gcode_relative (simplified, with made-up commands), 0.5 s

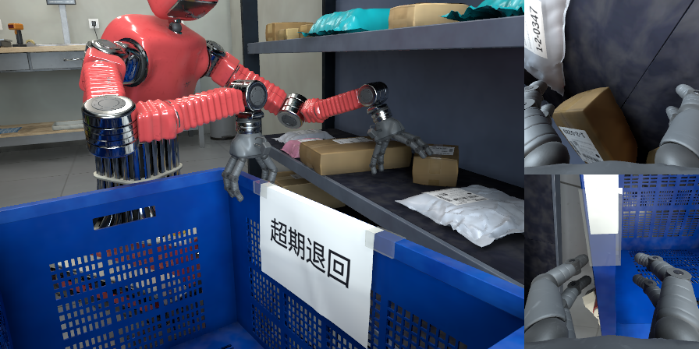R 539 -185 452, 0 -1 -100, -52 -85 1, 65, tips 18 -40 146, 18 41 146, -18 41 146, -18 -41 146. L 832 250 436, 42 -11 -90, -82 38 -43, 126, tips 18 93 133, 18 -93 134, -18 -93 134, -18 91 135. Camera 1031 -1088 785, -44 86 -27, 90 44 -3

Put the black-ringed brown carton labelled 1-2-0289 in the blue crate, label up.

T1 G91 G1 X0.0 Y0.0 Z0.0 A0.0 B0.0 C0.0 S66.1
T2 G91 G1 X53.4 Y22.7 Z-0.2 A-4.5 B-5.6 C13.7 S126.1
